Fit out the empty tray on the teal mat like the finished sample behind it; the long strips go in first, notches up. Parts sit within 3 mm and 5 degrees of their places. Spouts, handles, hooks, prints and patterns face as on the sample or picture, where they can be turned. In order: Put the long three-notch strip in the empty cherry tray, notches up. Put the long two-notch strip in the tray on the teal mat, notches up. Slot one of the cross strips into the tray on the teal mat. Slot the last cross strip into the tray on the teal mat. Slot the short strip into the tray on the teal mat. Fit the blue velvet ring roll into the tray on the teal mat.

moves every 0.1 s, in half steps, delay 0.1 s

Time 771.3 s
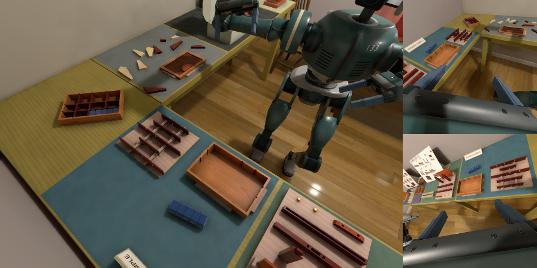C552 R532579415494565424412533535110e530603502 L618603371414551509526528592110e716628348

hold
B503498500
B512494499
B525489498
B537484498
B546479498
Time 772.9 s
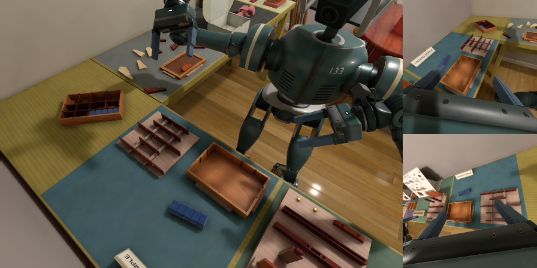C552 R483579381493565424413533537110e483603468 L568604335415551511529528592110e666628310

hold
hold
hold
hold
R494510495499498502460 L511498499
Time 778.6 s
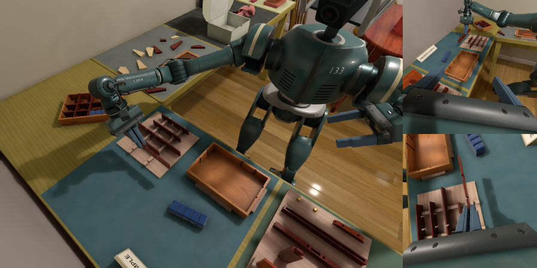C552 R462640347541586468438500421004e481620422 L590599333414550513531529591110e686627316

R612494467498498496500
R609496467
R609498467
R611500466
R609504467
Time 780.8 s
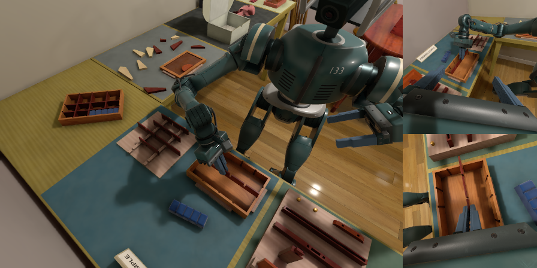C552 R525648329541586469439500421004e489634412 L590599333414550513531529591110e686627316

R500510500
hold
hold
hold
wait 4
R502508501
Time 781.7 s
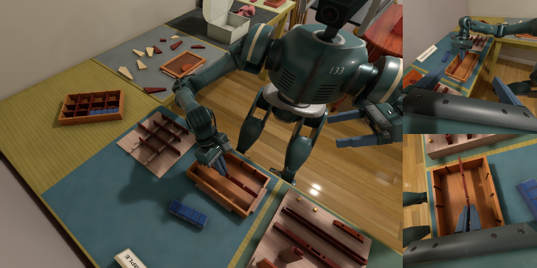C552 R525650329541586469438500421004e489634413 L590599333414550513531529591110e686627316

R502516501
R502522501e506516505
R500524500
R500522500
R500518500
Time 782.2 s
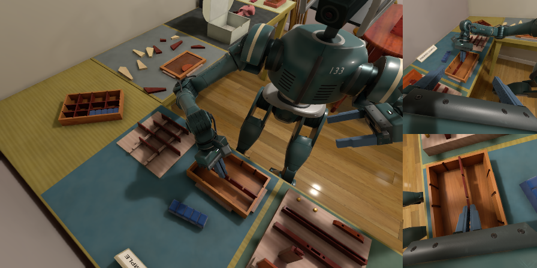C552 R525655329541586468438500421004e490637414 L590599333414550513531529591110e686627316

R500514500
R500510500
hold
hold
R500504500500500500510
R500502500500500500516
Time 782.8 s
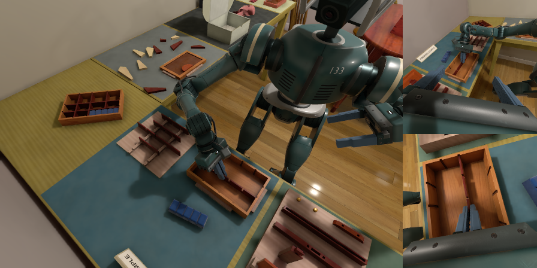C552 R525656329541586468438500421004e490638415 L590599333414550513531529591110e686627316

hold
hold
hold
hold
hold
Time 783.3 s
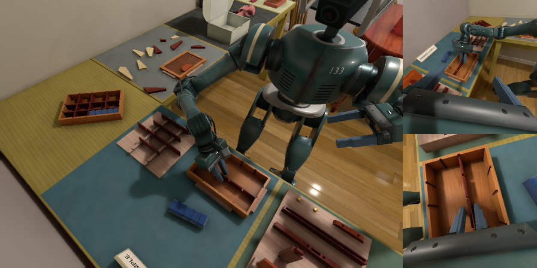C552 R525657329541586468438500421020e490638415 L590599333414550513531529591110e686627316

R500486500
R499470502500502500500
R495448503500506500500
R486434507500514500500
R472448511500538500500
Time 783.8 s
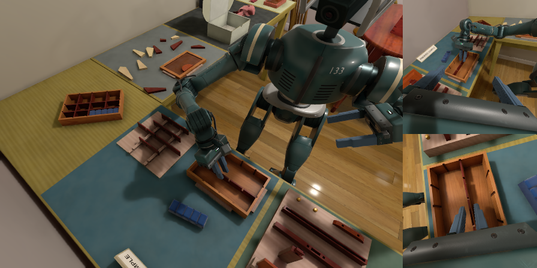C552 R525649329540586467436500423020e488634414 L590599333414550513531529591110e686627316

R460474516503564500500
R451490521503576500500
R447492523500578500500
R444496526500580500500
R445496527500578500500
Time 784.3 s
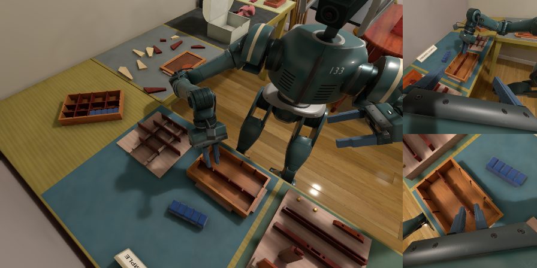C552 R513643334513586451403500474020e484631425 L590599333414550513531529591110e686627316

R444498529501578498500e498498514
R444498531503580500500e499502507
R447500531503578500500
R446500533501578498500e496488499
R447500534501578498500e486464501
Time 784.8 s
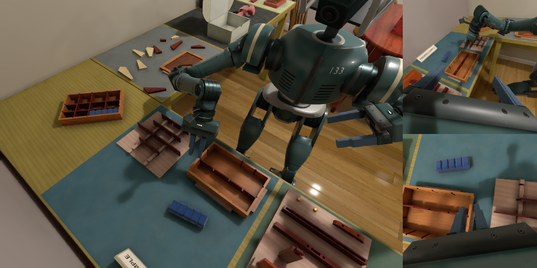C552 R498642342478587456411500545020e483631427 L590599333414550513531529591110e686627316

R446500536501580498500e480444502
R448502537501580498500e482438500
R449504538501580498500e485440495
R452506538501578498500e488444495
R451506539501580498500e492448491
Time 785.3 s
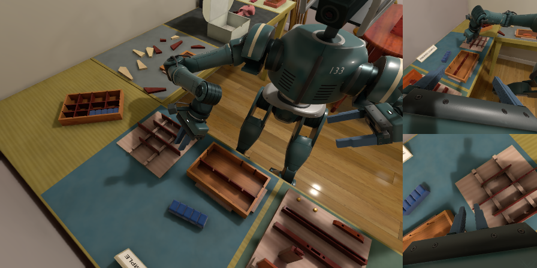C552 R484643352455588482463500593020e479615427 L590599333414550513531529591110e686627316

R454506539501580498500e494448492
R454506539500580500500e495448493
R455506538498578499500e497448495
R460508537498576499500e497456495
R468508531498566499500e501464493 Le500500500
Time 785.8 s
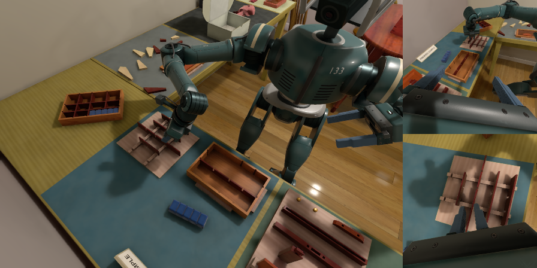C552 R472645362456588517535500594020e478602426 L590599333414550513531529591110e686627316

R478512523500550500500e502474491
R487518512500528500500e501486496
R493522505e500496500
R497516500e500500500
Re500500500
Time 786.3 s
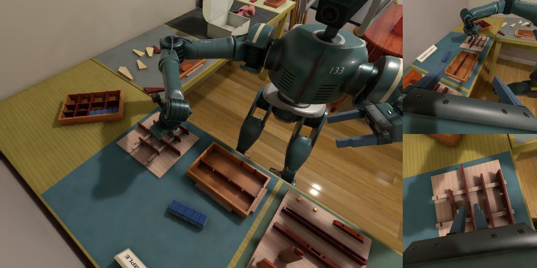C552 R468649367463588530562499578020e478599425 L590599333414550513531529591110e686627316

R500500500
hold
hold
hold
R501514498
R501528498500502500500
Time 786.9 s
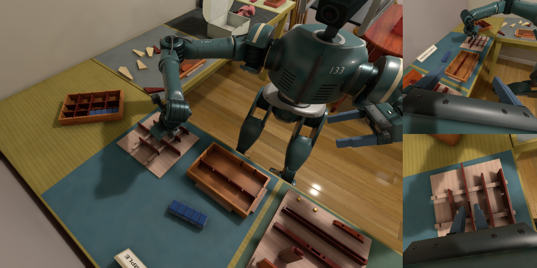C552 R468650367463588529562500579020e478599425 L590599333414550513531529591110e686627316

R501534498
R500530500
R500518500
R500506500
hold
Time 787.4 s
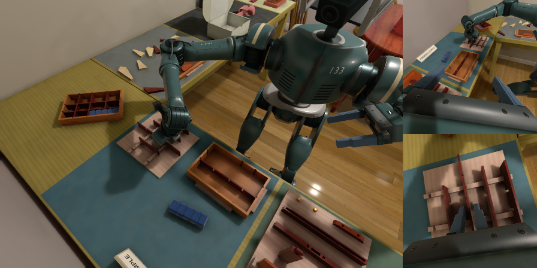C552 R468656366464588530563500578020e478601424 L590599333414550513531529591110e686627316

R500500500500500500480
hold
hold
hold
hold
hold
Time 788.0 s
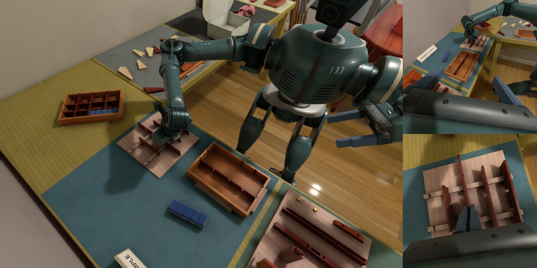C552 R468656366464588530563500578004e478601424 L590599333414550513531529591110e686627316

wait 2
R500488500
R500472500
R501444498e501472498
R505428497500496500500e503452500
R518436489500474500500e503448505
R530456481500450500500e502460513
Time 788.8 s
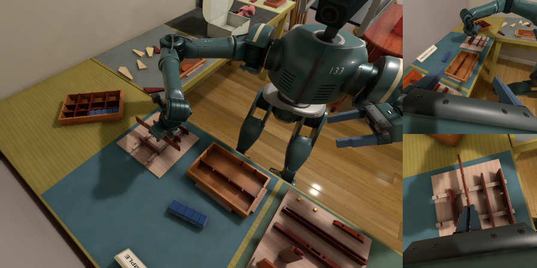C552 R468644366462588528560500580004e479593425 L590599333414550513531529591110e686627316

R538478474500432500500
R542490473500426500500
R546494471500426500500
R550496469500424500500
R553496469500424500500
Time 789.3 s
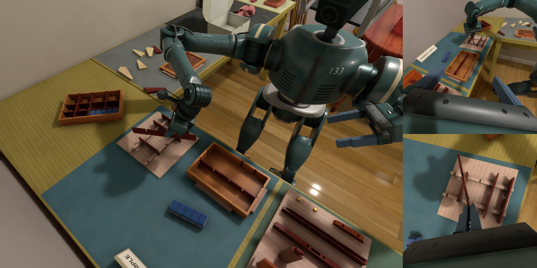C552 R479639359453588500500500600004e478591429 L590599333414550513531529591110e686627316

R552498470500424500500
R553498472500424500500
R554498470498424499500
R556500471498424499500
R556500474500424500500
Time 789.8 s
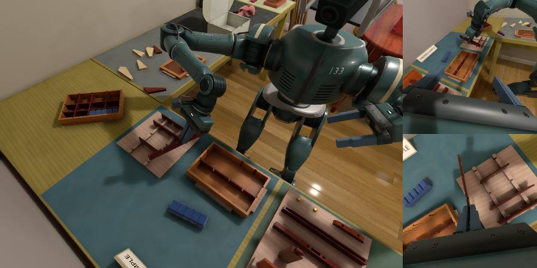C552 R494639351464588469435500576004e478592434 L590599333414550513531529591110e686627316

R556502474500424500500
R556502474500424500500e498504512
R559502477500422500500e499498507
R558502478498424499500
R558504478498424499500
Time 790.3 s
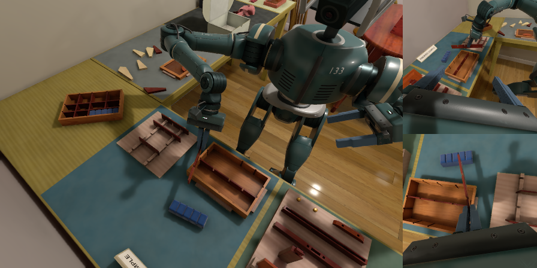C552 R509639344493588453401500516004e478593436 L590599333414550513531529591110e686627316

R557506480500424500500
R558506481499422502500
R557506483499424502500
R554508486500426500500
R550512487500432500500
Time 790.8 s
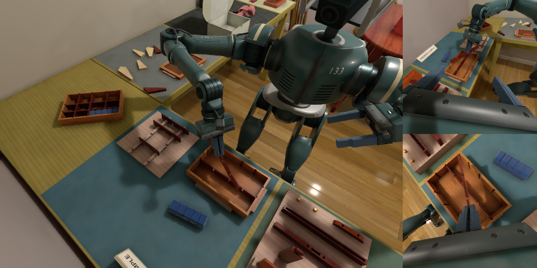C552 R524641339525588460414501448004e478596428 L590599333414550513531529591110e686627316

R537514490500446500500
R524518494500464500500e504506474
R513522498500482500500e503504484
R506524500e500506497
R500516500
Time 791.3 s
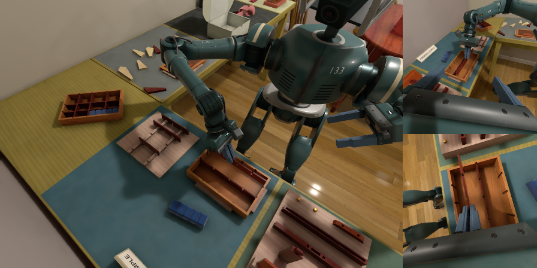C552 R532645337539588472438502421004e479598421 L590599333414550513531529591110e686627316

R500506500
hold
hold
hold
R500502500499500502500
R502504501
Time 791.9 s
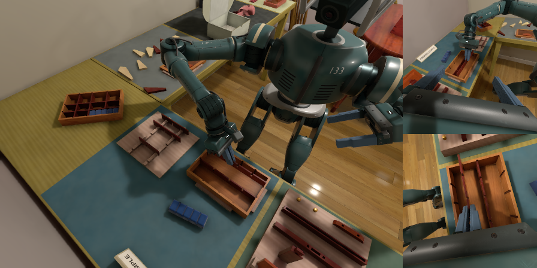C552 R532647337538588471438501421004e479598421 L590599333414550513531529591110e686627316

R502506501500502503500
R500508500
R500510500
R500510500
hold
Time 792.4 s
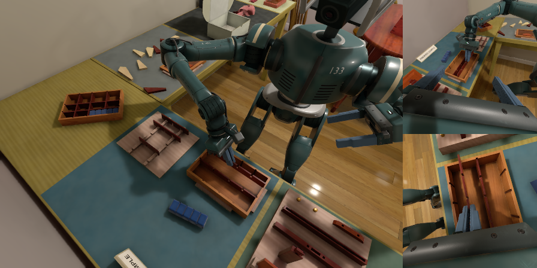C552 R532649337536589471438500422004e479599421 L590599333414550513531529591110e686627316

hold
hold
R500508500
R500518500
R500522500
R502522501
